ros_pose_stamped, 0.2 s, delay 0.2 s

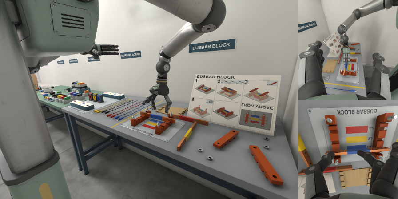R 453 -121 108, -9 9 -99, -3 100 9, 59, tips 0 -46 145, 23 102 129, 0 31 147, -23 102 129. L 388 193 448, 14 -98 -15, -98 -12 -14, 126, tips 0 76 145, 23 -74 147, 0 -74 147, -23 -74 147. Base. Camera -149 -531 387, 75 60 -29, 61 -79 -7
right_pose: {position: {x: 0.4534, y: -0.1207, z: 0.1076}, orientation: {x: 0.019, y: -0.998, z: -0.045, w: 0.045}}
right_gripper: {position: 0.0591}
right_thumb: {thumb_x: 0.0000, thumb_y: -0.0458, thumb_z: 0.1453}
right_index: {index_x: 0.0230, index_y: 0.1024, index_z: 0.1290}
right_middle: {middle_x: 0.0000, middle_y: 0.0311, middle_z: 0.1466}
right_ring: {ring_x: -0.0230, ring_y: 0.1023, ring_z: 0.1289}
left_pose: {position: {x: 0.3884, y: 0.1930, z: 0.4476}, orientation: {x: 0.538, y: -0.536, z: 0.520, w: 0.391}}
left_gripper: {position: 0.1261}
left_thumb: {thumb_x: 0.0000, thumb_y: 0.0758, thumb_z: 0.1449}
left_index: {index_x: 0.0230, index_y: -0.0741, index_z: 0.1465}
left_middle: {middle_x: 0.0000, middle_y: -0.0741, middle_z: 0.1465}
left_ring: {ring_x: -0.0230, ring_y: -0.0741, ring_z: 0.1465}
base: {forward: 0.0000, left: 0.0000, turn_left: 0.000}

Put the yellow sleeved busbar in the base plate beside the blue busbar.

right_pose: {position: {x: 0.4470, y: -0.1557, z: 0.1057}, orientation: {x: -0.247, y: -0.960, z: -0.083, w: 0.098}}
right_gripper: {position: 0.0352}
right_thumb: {thumb_x: 0.0000, thumb_y: -0.0301, thumb_z: 0.1453}
right_index: {index_x: 0.0230, index_y: 0.1019, index_z: 0.1295}
right_middle: {middle_x: 0.0000, middle_y: 0.0192, middle_z: 0.1466}
right_ring: {ring_x: -0.0230, ring_y: 0.1023, ring_z: 0.1288}
left_pose: {position: {x: 0.3883, y: 0.1926, z: 0.4477}, orientation: {x: 0.538, y: -0.537, z: 0.520, w: 0.391}}
base: {forward: 0.0000, left: 0.0001, turn_left: 0.000}
